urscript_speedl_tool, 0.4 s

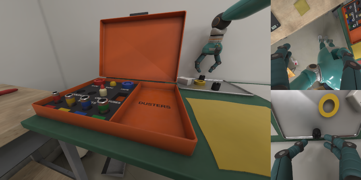R 420 99 551, 4 99 12, -96 1 28, 42, tips 0 -30 145, 12 29 147, -12 29 147. L -295 -280 -119, 0 100 0, 73 0 68, 126, tips 0 75 145, 12 -74 147, -12 -74 147. Base. Head -43 23. Camera 1073, 0 39 92, 100 0 0

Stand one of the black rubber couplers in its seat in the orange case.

speedl(in_tool([0.000, 0.001, 0.011, 0.00, 0.00, 0.00]), a=5) # right
rq_move(171) # right
set_thumb([0.000, 0.000, 0.000]) # right
set_index([0.000, 0.000, 0.000]) # right
set_middle([0.000, 0.000, 0.000]) # right
speedl(in_tool([0.000, 0.000, 0.000, 0.00, 0.00, 0.00]), a=5) # left
rq_move(0) # left
set_thumb([0.000, 0.000, 0.000]) # left
set_index([0.000, 0.000, 0.000]) # left
set_middle([0.000, 0.000, 0.000]) # left
set_base([0.000, 0.000, 0.000])
set_head([0.00, 0.00])
